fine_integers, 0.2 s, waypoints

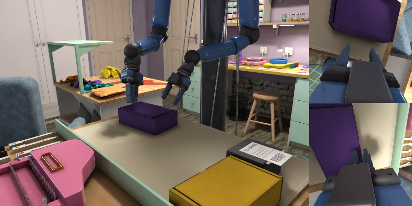R 592 -52 128, 36 26 -90, 93 -7 36, 20. L 408 18 98, 49 -25 -83, -5 -96 26, 60. Base. Camera 1333 670 423, -75 -60 -29, -62 78 -3
59152,-5201,12832,21354,20913,6935,1976,40816,1849,9759,27786,244,7398,5990,0,0,0

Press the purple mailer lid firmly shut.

59462,-5593,11332,21224,20826,6998,0,40866,1856,9780,27809,254,7409,5990,-25,-13,-1
